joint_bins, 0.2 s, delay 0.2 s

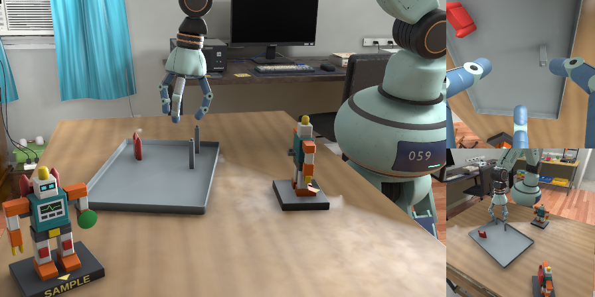R joints 85 43 82 13 46 -137, 48 -621 139, 4 -15 -99, 72 69 -8, 71, tips 0 -44 147, 38 22 147, -38 22 147. Torso joints 269. Base. Camera 1053 -667 423, -93 14 -35, 14 99 1

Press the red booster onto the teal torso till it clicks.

136 147 103 128 131 125 128 128 128 128 128 128 128 128 128 128 128 128 128 128
